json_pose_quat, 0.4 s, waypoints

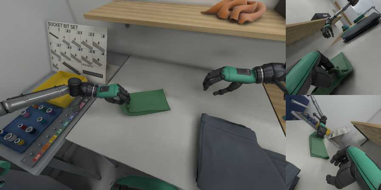R 502 -219 930, 10 39 -92, 18 90 40, 34, tips 14 22 124, 21 71 126, 4 71 125, -12 72 122, -27 74 109. L 452 151 839, 10 -52 -85, -17 83 -53, 2, tips 13 -44 121, 16 -62 126, 3 -60 126, -12 -53 122, -28 -54 110. Base. Head 8 42. Camera 138 12 1287, 64 10 -76, 14 -99 -2
{"right": {"position": [0.502, -0.219, 0.930], "rotation": [0.033, 0.100, 0.974, 0.203], "gripper": 0.034, "thumb": [0.014, 0.022, 0.124], "index": [0.021, 0.071, 0.126], "middle": [0.004, 0.071, 0.125], "ring": [-0.012, 0.072, 0.122], "little": [-0.027, 0.074, 0.109]}, "left": {"position": [0.452, 0.151, 0.839], "rotation": [0.024, -0.095, 0.957, -0.273], "gripper": 0.002, "thumb": [0.013, -0.044, 0.121], "index": [0.016, -0.062, 0.126], "middle": [0.003, -0.060, 0.126], "ring": [-0.012, -0.053, 0.122], "little": [-0.028, -0.054, 0.110]}, "base": [0.000, 0.000, 0.000], "head": [0.140, 0.733]}

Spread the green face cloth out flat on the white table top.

{"right": {"position": [0.502, -0.219, 0.929], "thumb": [0.015, 0.022, 0.124], "ring": [-0.012, 0.071, 0.121], "little": [-0.027, 0.073, 0.109]}, "left": {"position": [0.451, 0.152, 0.832], "rotation": [0.025, -0.096, 0.957, -0.274], "gripper": 0.000, "thumb": [0.018, -0.061, 0.114], "index": [0.020, -0.044, 0.120], "middle": [0.005, -0.051, 0.122], "ring": [-0.012, -0.055, 0.121], "little": [-0.028, -0.057, 0.110]}, "head": [0.139, 0.733]}
